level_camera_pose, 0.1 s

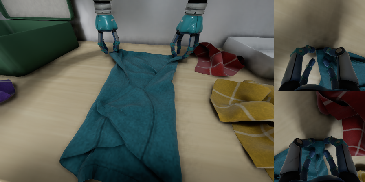R 184 155 405, 0 100 0, 9 0 -100, 36, tips 0 -25 123, 25 0 123, 0 25 123, -25 0 123. L -119 156 455, 0 100 0, 55 0 84, 36, tips 0 24 123, 25 0 123, 0 -25 123, -25 0 123. Base. Head 5 42. Camera 982, 0 67 74, 100 0 0
R546539351500600500509500400036t500500500i500500500m500500500r500500500 L470539364500600500555500584036t500500500i500500500m500500500r500500500 B500500500 E500500

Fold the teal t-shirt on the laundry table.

R546541351500600500509500400036 L470541364500600500555500584036 E500499
